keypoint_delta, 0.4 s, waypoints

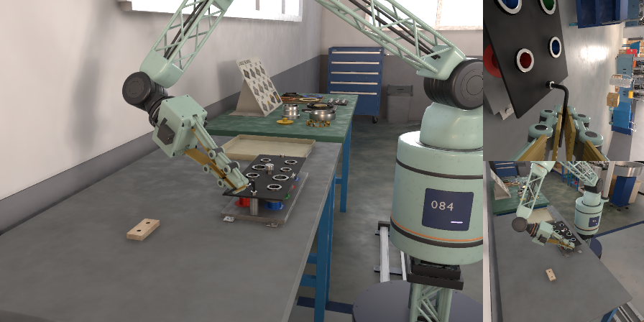R -16 319 915, 66 50 -56, 33 -87 -38, 5. Base. Camera 1218, 0 29 96, 100 1 0

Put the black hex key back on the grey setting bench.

R500488499501497499498506503 B500500500
